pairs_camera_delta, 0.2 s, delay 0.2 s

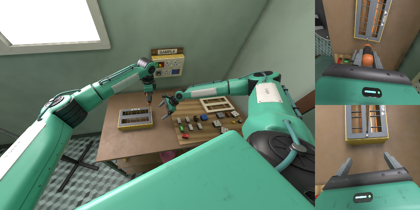R 32 51 793, -57 56 60, -20 -80 56, 100. L -55 -50 670, -1 66 75, -12 -75 65, 28. Base. Head -24 49. Camera 714, 0 -66 -75

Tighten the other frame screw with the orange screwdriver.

R: position x=+0 y=+0 z=+1 rotation rx=+0.0 ry=+0.0 rz=+0.0 | L: position x=+0 y=+2 z=+3 grip=-28 | base forward=+0 left=+0 turn_left=+0.0 | head pan=+0.1 tilt=+0.1
